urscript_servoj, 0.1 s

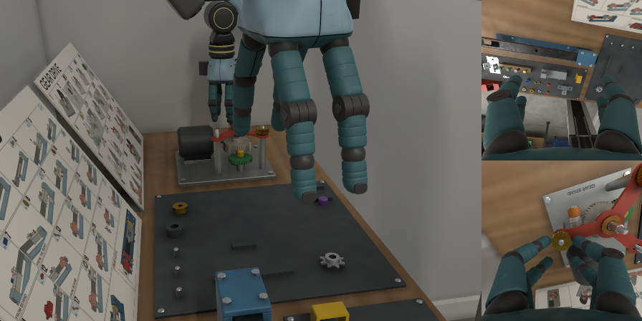R joints 10 87 -45 84 90 -55 -71, 344 -554 957, 0 0 -100, 39 92 0, 30, tips 19 -23 131, 19 23 131, -19 22 131, -19 -22 131. L joints 73 40 -70 98 -102 100 -36, 489 163 1156, 0 0 -100, 0 -100 0, 112, tips 19 66 131, 19 -66 131, -19 -66 131, -19 66 131. Torso joints 899. Base. Camera 627 473 1286, -28 -88 -39, -95 31 -2
servoj([0.1741, 1.5098, -0.7882, 1.4727, 1.5698, -0.9536, -1.2338]) # right
rq_move(186) # right
set_thumb([0.019, -0.023, 0.131]) # right
set_index([0.019, 0.023, 0.131]) # right
set_middle([-0.019, 0.022, 0.131]) # right
set_ring([-0.019, -0.022, 0.131]) # right
servoj([1.2665, 0.6996, -1.2186, 1.7107, -1.7825, 1.7499, -0.6198]) # left
rq_move(0) # left
set_thumb([0.019, 0.066, 0.131]) # left
set_index([0.019, -0.066, 0.131]) # left
set_middle([-0.019, -0.066, 0.131]) # left
set_ring([-0.019, 0.066, 0.131]) # left
set_torso([0.899])
set_base([0.000, 0.000, 0.0000])

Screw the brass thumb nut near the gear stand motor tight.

servoj([0.1694, 1.5147, -0.7873, 1.5170, 1.5413, -0.9497, -1.8227]) # right
rq_move(187) # right
set_thumb([0.019, -0.024, 0.131]) # right
set_ring([-0.019, -0.023, 0.131]) # right
set_base([0.000, 0.000, -0.0004])
